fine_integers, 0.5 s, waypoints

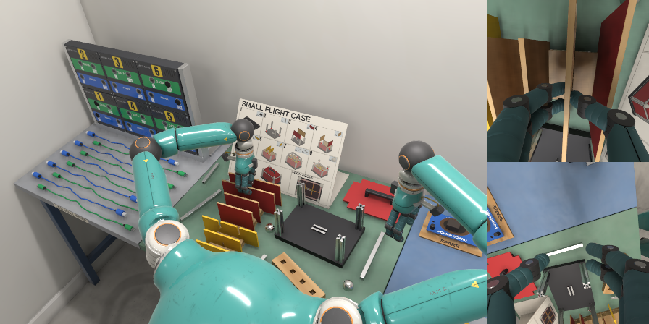R 428 -251 248, 0 0 -100, -97 26 0, 45, tips 0 -32 145, 12 30 147, -12 30 147. L 497 274 105, -9 0 -100, 99 8 -9, 0, tips 0 9 145, 12 -8 146, -12 -8 146. Base. Camera -337 -371 1124, 60 47 -65, 52 -84 -12
42752,-25081,24804,-19159,24897,-32,4459,0,-3164,14504,1152,2996,14694,-1152,3014,14692,49724,27368,10517,-20887,-22595,907,0,0,883,14479,1152,-813,14603,-1151,-809,14602,0,0,0

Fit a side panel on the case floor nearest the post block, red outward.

42727,-25073,24824,-19159,24895,-34,4517,0,-3161,14510,1152,3005,14688,-1151,3004,14699,49248,25296,16963,-20955,-22662,892,0,0,-1569,13031,1152,961,13644,-1152,967,13642,-22,37,2
